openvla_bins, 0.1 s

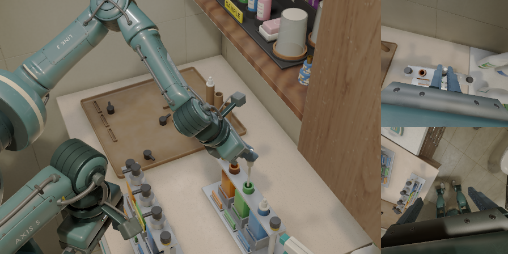R -149 207 829, 2 74 68, -39 63 -67, 110. L 134 59 1139, 63 37 68, 38 62 -69, 12. Base. Camera 1063, -2 -74 -67

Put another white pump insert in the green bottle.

128 128 128 128 128 128 255 128 137 136 128 128 128 20 128 128 128
